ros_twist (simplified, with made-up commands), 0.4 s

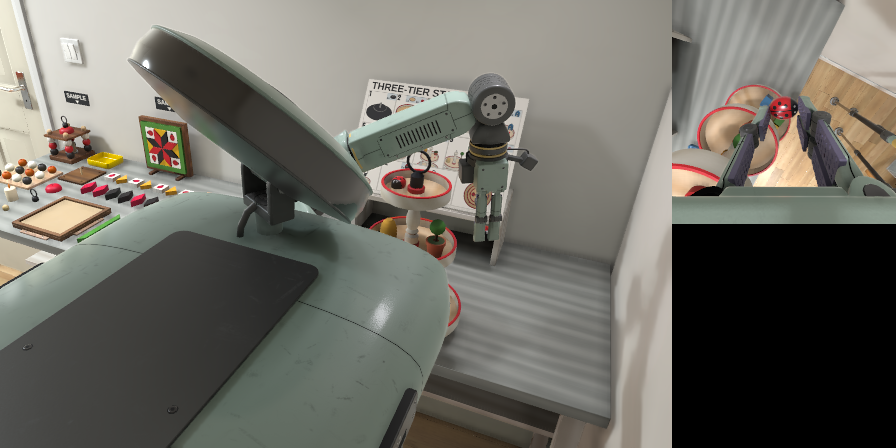R 663 -150 323, 10 -8 -99, -90 -43 -5, 35. Base. Camera -256 -263 816, 79 36 -49, 42 -91 1

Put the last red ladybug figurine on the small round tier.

twist: {linear: {x: 0.023, y: 0.057, z: 0.129}, angular: {x: -0.03, y: -0.07, z: -0.71}}
gripper: {position: 0.031}
cmd_vel: {linear: {x: 0.000, y: 0.000}, angular: {z: 0.000}}
